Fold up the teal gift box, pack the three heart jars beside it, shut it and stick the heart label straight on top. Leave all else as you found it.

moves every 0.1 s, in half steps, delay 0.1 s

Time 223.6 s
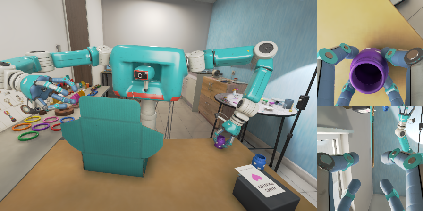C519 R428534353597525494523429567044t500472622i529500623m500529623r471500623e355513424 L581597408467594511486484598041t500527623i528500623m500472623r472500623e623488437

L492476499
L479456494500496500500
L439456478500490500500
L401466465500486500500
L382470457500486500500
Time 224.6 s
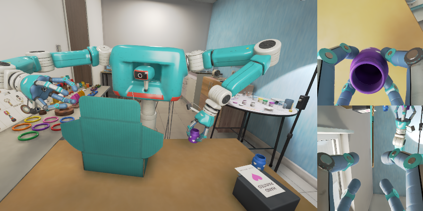C519 R428534353597525494523429567044t500472622i529500623m500529623r471500623e355513424 L536581393465594505467483593041t500527623i528500623m500472623r472500623e609488412

L379464461500486500500
L381466463500484500500
L381470461500484502500e403498431
L379476461500484502500
L377486460498482502500i484499494m499516494r517499494
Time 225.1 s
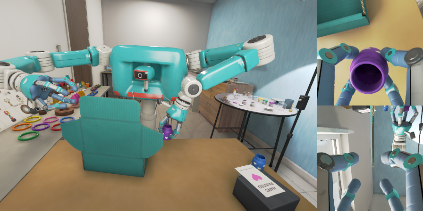C519 R428533352597525494523429567044t500472622i529500623m500529623r471500623e355513424 L503574382465594500455483588041t500527623i528500623m500472623r472500623e584488392

L377498462498482500500i484499494m499516494r517499494
L381514461500484500500i484499494r516499493
L383530462500484502500i484499494r516499493e388538471
L391550461500484502500i484499495m499516494r516499494e392552482
L403564461500486502500i484499494m499516494r516499494e400564491
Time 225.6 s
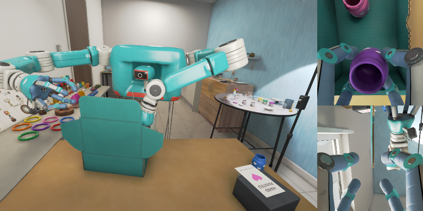C519 R428534352597525494523429567044t500472622i529500623m500529623r471500623e355513424 L471580371465594495442483580041t500527623i528500623m500472623r472500623e553497382

L438572474500492502500i484498494m499516494r516498494e431564499
L474570489498496502500i484498494m499516494r516498494e463554503
L494554497i484498494m499516494r516498494e481538505
L502534500i484498494m499516494r516498494
L502514500i484498494m499516494r516498494
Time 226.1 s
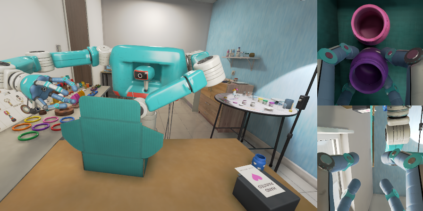C519 R428533352597525494523429567044t500472622i529500623m500529623r471500623e355513424 L462596367465593493439483577041t500527623i528500623m500472623r472500623e542509383

Li484498494m499516494r516498494
Li484498494m499516494r516498494
L502500500i484498494m499516494r516498494
Lt500492497i488498496m499512496r512498496
L500498502t500497499i496499499m500504499r504499499
L500496502t500501500i501500500m500499500r499500500
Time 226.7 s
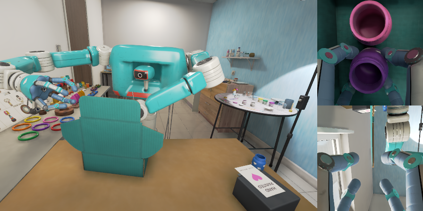C519 R428534353597525494523429567044t500472622i529500623m500529623r471500623e355513424 L462597367465593493439483577041t500527623i529500623m500473623r472500623e542510383

Lt500502500i502500500m500498500r498500500
L502490500t500503500i503500500m500497500r497500500
L502470502t500504500i503500500m500496500r496500500
L506446501t500508500i507500500m500492500r492500500
L533428500497508493500
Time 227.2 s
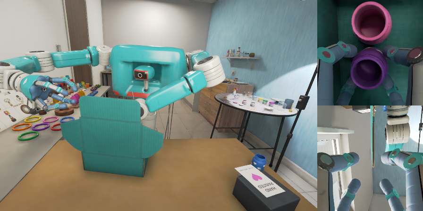C519 R428534352597525494523429567044t500472622i529500623m500529623r471500623e355513424 L462593367465593493439483577051t500532623i533500623m500468623r468500623e544506383

L565422500494516489500
L591432505492520486500
L602448509493520484500
L610464511495518485500m500499500
L614476509496516489500e585464522
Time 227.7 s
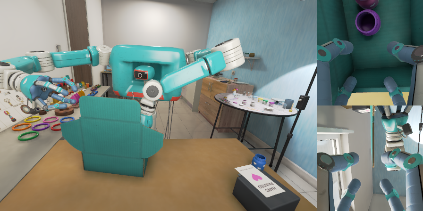C519 R428534353597525494523429567044t500472622i529500623m500529623r471500623e355513424 L483576368474596492450494586062t500538623i538500623m500462623r462500623e563490384

L616486510498514491500e588470529
L616492510498512491500e589476535
L616498510498510491500e586482541
L617500508500510492500
L617502508499508494500
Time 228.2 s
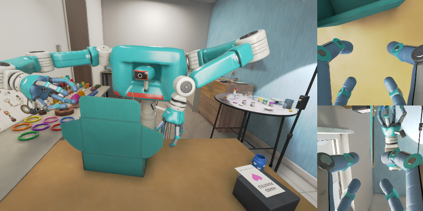C519 R428534352597525494523429567044t500472622i529500623m500529623r471500623e355513424 L515575370481598492460500592063t500538623i538500623m500462623r462500623e587484394

L617504508499508494500
L617506508499508494500
L617508506499508494500e562494559
L617508506499506494500
L615508503499506494500
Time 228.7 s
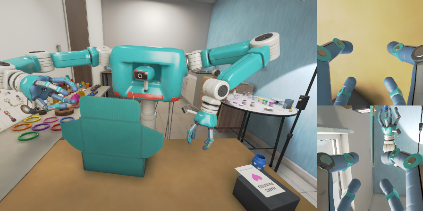C519 R428533352597525494523429567044t500472622i529500623m500529623r471500623e355513424 L547577371485599492467503594063t500538623i538500623m500462623r462500623e606483410

L617510506499506496500
L617510506499506496500
L617512506499508494500
L615512505499508494500
L615514505499506496500e521502541
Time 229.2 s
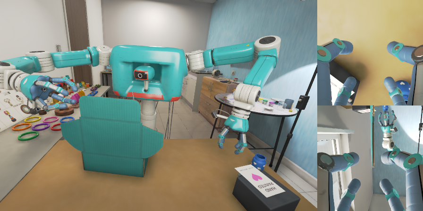C519 R428534353597525494523429567044t500472622i529500623m500529623r471500623e355513424 L575580372489599492472505596063t500538623i538500623m500462623r462500623e616484424

L615516505499506496500e516502534
L615520507499510494500e512504525
L604522508500510492500
L564512504
L522502502498502498500
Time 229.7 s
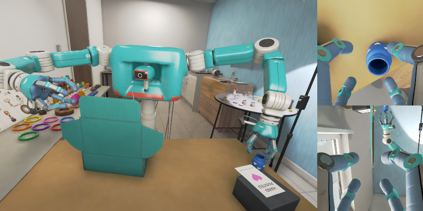C519 R428534353597525494523429567044t500472622i529500623m500529623r471500623e355513424 L608586373494599492480507598063t500538623i538500623m500462623r462500623e620485433

hold
L500498502
L500500500t500496500i496500500m500504500r504500500e501510504
L498512498t500495500i495500500m500505500r505500500
L497522495i495500500
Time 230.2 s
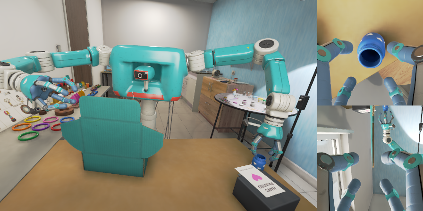C519 R428534353597525494523429567044t500472622i529500623m500529623r471500623e355514424 L609587373494599491480508598059t500536623i537500623m500463623r463500623e620487433

L497528493t500495500i495500500m500505500r504500500
L498534498t500495500i495500500m500505500r504500500
L500536500t500495500i495500500m500505500r504500500
L500534500t500501500i495500500m500505500r504500500
L500520500t500502500i495500500m500499500r504500500
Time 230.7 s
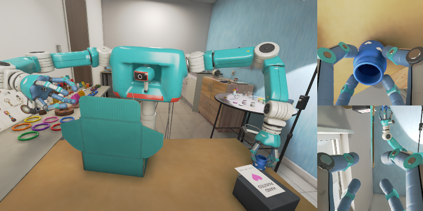C519 R428534353597525494523429567044t500472622i529500623m500529623r471500623e355514424 L608596372494599491480508598045t500529623i529500623m500470623r469500623e619491427

Li495500500m500499500r504500500
L500498502t500497499i496500498m500504499r503500499
Lt500492498i490500496m500511497r509500497
Lt500488496i484500493m500517494r515500494
Li483500493m500516494r517500494
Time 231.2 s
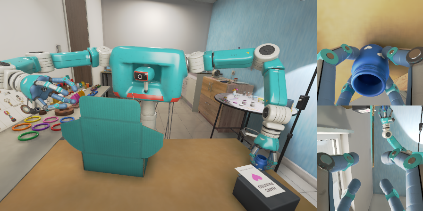C519 R428534353597525494523429567044t500472622i529500623m500529623r471500623e355514424 L608597372494599491480508598042t500528622i526500623m500473622r471500623e619492427

hold
Lt500490497i484500494
L500492500
L492474500
L478454500500498500500
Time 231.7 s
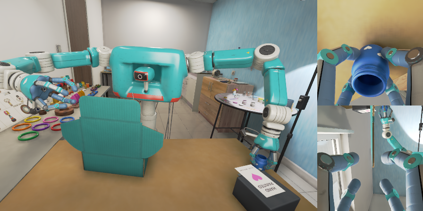C519 R428534352597525494523429567044t500472622i529500623m500529623r471500623e355514424 L608596372494599491481508598041t500528622i526500623m500473622r472500622e619491427

L437454498500490500500
L395464494500484500500e486480479
L375468493500484500500
L373466494500486500500
L374466499500486500500
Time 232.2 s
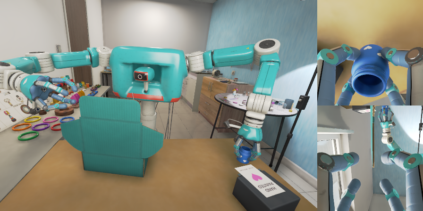C519 R428534352597525494523429567044t500472622i529500623m500529623r471500623e355514424 L585587370495599491471508595041t500528622i526500623m500473622r472500622e617487424

L374466499500486500500
L374466499502488502500e449486435
L374466499502490502500e440486432
L374466497500490500500
L376468499500490500500
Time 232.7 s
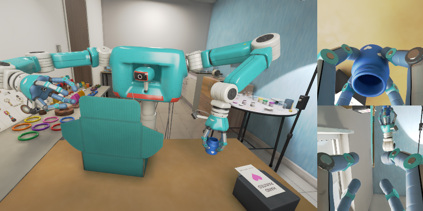C519 R428534352597525494523429567044t500472622i529500623m500529623r471500623e355514424 L547577370496599491460507591041t500528622i526500622m500473622r472500622e601484405

L374472499500490500500
L372474498500490502500
L372478498500490502500e397498442
L372480498500490500500e392496449
L372486498500490500500e386504456
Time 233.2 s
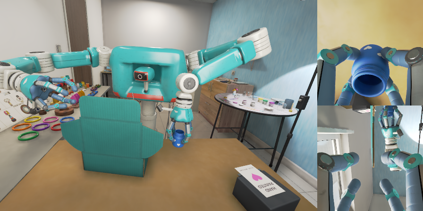C519 R428534352597525494523429567044t500472622i529500623m500529623r471500623e355514424 L513572369497600491452507587041t500528622i526500622m500473622r472500622e576483389

L372494498500490502500e389514465
L374508497500486502500e385524472
L379526495500484500500e379532481
L398558493498482500500e392556488
L421582489498480502500e410570493
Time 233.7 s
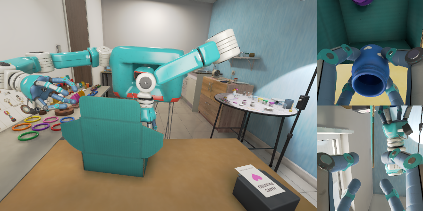C519 R428534353597525494523429567044t500472622i529500623m500529623r471500623e355514424 L480578367499600490440507580041t500528622i526500622m500473622r472500622e545491383

L457586492500484502500
L484578497
L498556500
L502536500
L502514500
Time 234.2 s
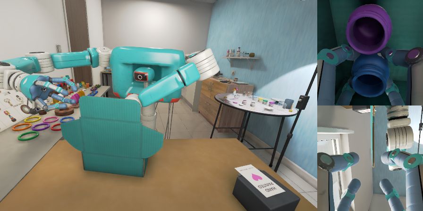C519 R428534352597525494523429567044t500472622i529500623m500529623r471500623e355514424 L474596366499600490435506575041t500528622i526500622m500473622r472500622e536505383

L502502502498500500500
hold
hold
R518502503498500500500t500503500i496500500m500496500r504500500 Lt500492497i488500496m500511496r512500496
R536506505496500499500m500495500 Lt500497499i496500499m500504499r504500499
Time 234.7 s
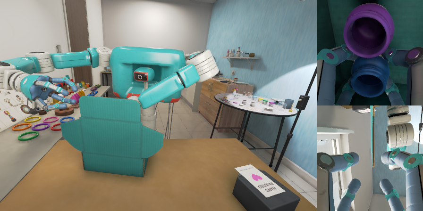C519 R429534353597525494523429567043t500472622i528500623m500528623r472500623e355514424 L475597366499599490435507575041t500528622i526500623m500473622r472500622e536505383

R546508503t500503500i496500500m500495500r504500500 Lt500501500i501500500m500499500r499500500
R545508500t500503501i496500500m500495500r504500500 L500500502498500500500t500502500i502500500m500498500r498500500
R536506501t500503501i496500500m500495500r504500500 L500500502488500500500t500503500i503500500m500497500r497500500
R524502501t500504500i496500500m500495500r504500500 L502500502477498502500t500504500i504500500m500496500r496500500
Rt500505500i496500500m500495500r505500500 L502498502473498503500t500508500i509500500m500492500r492500500
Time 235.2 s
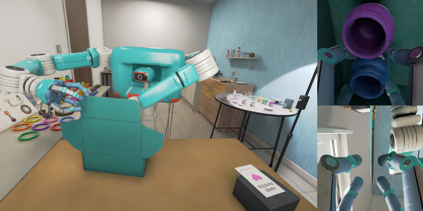C519 R439536352597525493522430568030t500477623i522500623m500521623r478500623e358516421 L475597366498598481434513574048t500532623i530500623m500470623r468500623e535503383

R504498503t500505500i496500500m500495500r505500500 L501498504471500503500i508500500m500492500r494500500
Rt500505500i495500500m500495500r505500500 L499500504471500501500i506500500
R500498502t500505500i495500500m500495500r505500500 L500500502473500501500
Rt500505500i495500500m500495500r505500500 L502502502477500502500r499500500
Rt500505500i495500500m500495500r505500500 L502506502484500501500
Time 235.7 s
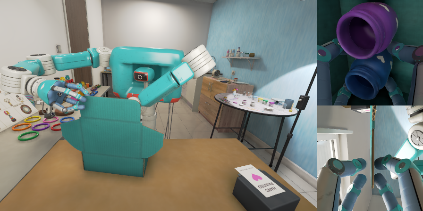C519 R440537352597525493523430568016t500485623i516500623m500514623r485500623e358516421 L475598366497591458434529569063t500538623i538500623m500462623r462500623e531501384

Rt500505500i495500500m500494500r505500500 L500510502
R500498502498500500500t500505500i495500500m500494500r505500500 L500512502
R501498506487496502500t500505500i495500500m500494499r505500500 Lt500501501r499500501
R502500513473492503500t500501500i495500500m500498499r506500500 L502512500r498500501
R502502521455488502500t500503498i495500498m500494497r505500498 Lt500503502
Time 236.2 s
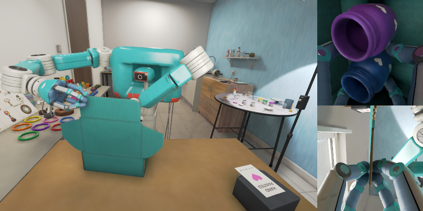C519 R440536354597525494521438575005t500491624i510500624m500509624r490500624e358517422 L474599366496590456434531568061t500536622i538500623m500462623r464500622e530502384

R503504529440486503500t500509494i487500491m500485491r514500491 Lr497500502
R502508531436484504500t500514491i479500485m500478486r522500484 Lt500504502r496500502
R500512531434484504500t500514491i478500484m500478485r525500482 Lt500505502
R501518529432484503500i478500485m500479486r524500483 Lr495500502
R499522526432484505500 Lt500506502
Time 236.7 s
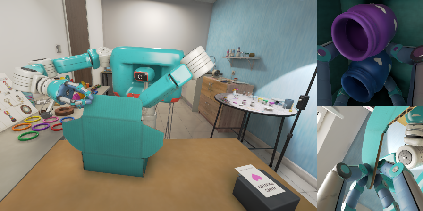C519 R441539362597524493510490599000t500494622i509500623m500507623r489500624e354524428 L474599366496590456434531568060t500536623i538500623m500462623r464500623e531503384

R500526522432482505500t500512493 Lr494500501
R498528520432482505500 Lt500507501
R499530516432482505500 Lt500508501r493500501
R498530510434482506500
R499532506434482506500 Lt500509501r492500501
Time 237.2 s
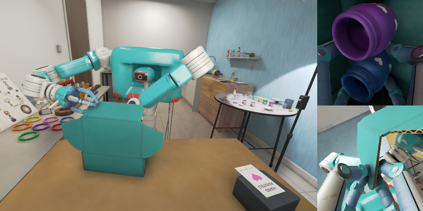C519 R441546368597525493494549587000t500494622i509500623m500508623r490500623e354534433 L474599366496590456434531568061t500536623i538500623m500462623r464500623e531502384

R497532504434484504500
R498526502444486504500 Lt500510502r491500502
R498518498460490505500t500511493m499477484 Lt500510502
R498510498475494503500 Lr490500502
R498504498492496500500 Lt500511502
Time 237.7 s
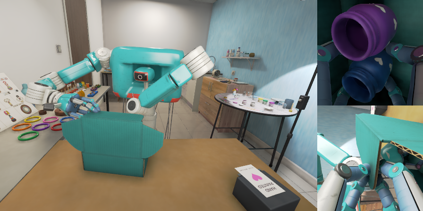C519 R441552368597524493484581557001t500494622i509500623m500508624r491500623e356541435 L474599366496590456434531568061t500536623i538500623m500462623r464500623e531502384

R500490500522504500500
R500478500551512499500 Lt500511501r489500501
R500472502564514498500e485458491 Lt500512501
R500470500566516496500e485456493
R498470500566516496500 Lr489500501
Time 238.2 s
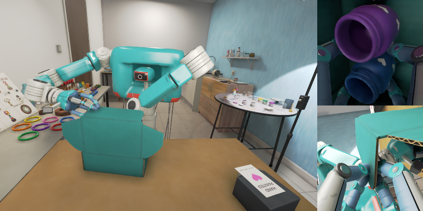C519 R441547368597524493493551586001t500494622i509500623m500508624r491500623e353534434 L474599366496590456434531568062t500537623i538500623m500462623r463500623e531502384

R498472498562514497500 Lt500512501
R498482498539510499500 Lr488500501
R498492498514504501500 Lt500513501
Rt500511494i478501485m499477484r523501485
R500498500i478501485m499477484r523501485
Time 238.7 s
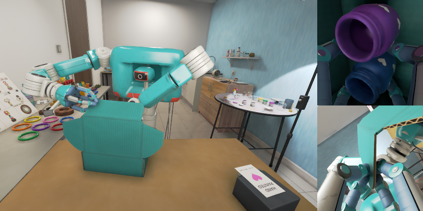C519 R441543368597524493501523597001t500493622i509500623m500508624r491500623e352529433 L475599366496590456434531568062t500538623i538500623m500462623r463500623e531502384

Ri478501485m499477484r523501485 L502508502t500503502i496500500m500504501r498500502
R500498502i478501484m499477483r523501484 L502486511t500498501i495500500r503500501
R501500506498498502500i478501484m499477483r523501484 L503460517t500496500m500504500r504500500
R500500510i478501484m499477483r523501484 L502438521t500494499i495500499m500506499r508500498
R500498510i478502484m499477483r523502484 L503432525498500500500t500488497i485500496m500515496r516500495
R500498508i478502484m499477483r523502484 L509428536t500497499i496500499m500504499r504500499
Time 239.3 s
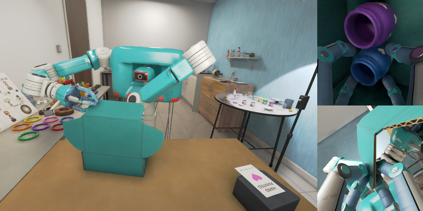C519 R441543369597525494500524597001t500493622i509500623m500508623r491500623e352529434 L475590369496589455434531568051t500533623i532500622m500468623r468500622e532494384

R500500508498498500500i478502484m499477483r523502484 L523424541500500502500t500502501i504500501m500496501r496500501
R500500510i478502484m499477483r523502484 L548428527502502509500
R500498510500498502500i478502484m499477483r523502484 L577438504505506515500e609444504
R500498508500498502500i478502484m499477483r523502484 L594446485508508522500r498500501e650450514
R500500512498498502500i478502484m499477483r523502484 L604450477509510526500e671462532
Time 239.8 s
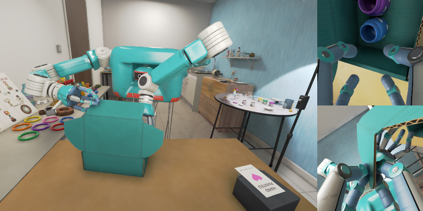C519 R441544371597524495499525597001t500493622i509500623m500508623r491500623e351529434 L487572375488590458434524571052t500533623i532500623m500467623r467500623e555479386

R501508527489496502500i478502484m499477483r523502484 L609450474511510527500e673468555
R500518541481494503500i478502484m499477483r523502484 L609450474509510526500e659468575
R501526549477492502500i478502484m499477483r523502484 L603452475510510524500e635472584
R501530547473492501500i478502484m499476483r523502484 L596456475510510522500e606474585
R500534545469492502500i478502484m499476483r522502484 L565468482505506515500e562484559
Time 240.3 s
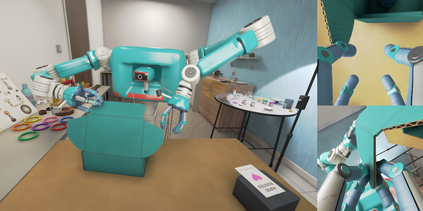C519 R442548379597524495495539592001t500493622i509500623m500508624r492500622e348533441 L515559368463587469437501578052t500533623i533500623m500467623r467500623e594471405

R500538545467492502500i478502484m499476483r522502484 L524484492501502506500e524494523
R498544542465490502500i478502484m499476482r522502484 L502496498e504498503
R498548540465490504500i478502484m499476482r522502484
R499550536465490504500i478502485m499476483r522502485 L500500500500500500500
R500550533463490503500i478503485m499476483r521503485
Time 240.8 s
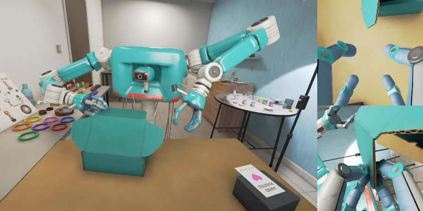C519 R442558391597524495488566574002t500493622i509500623m500508624r492500622e347542451 L521557366458586471439497579052t500533623i533500623m500467623r467500623e597470408

R499554528463490503500i478503485m499475483r522503485
R499556524465490504500t500511494i478503485m499475483r522503485
R500556520465490504500i479503485m499475482r521503485
R499552516467490504500i479503485m499475482r521503485
R500540512475492503500i479503485m499475482r521503485
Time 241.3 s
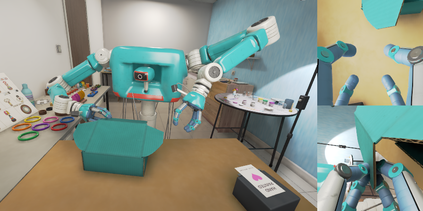C519 R442573398597524495481587546002t500493622i508500622m500509624r492500622e351552459 L521557366458586471439497579052t500533623i533500623m500467623r467500623e597470408

R499524506487496504500i479503485m499475482r521503485
R500508502i479503485m499475481r521503485
R498494498504500501500i479503485m499475481r521503485
R500474492518504501500i479503485m499475481r521503485
R499454486530506502500i479503485m499475481r521503485
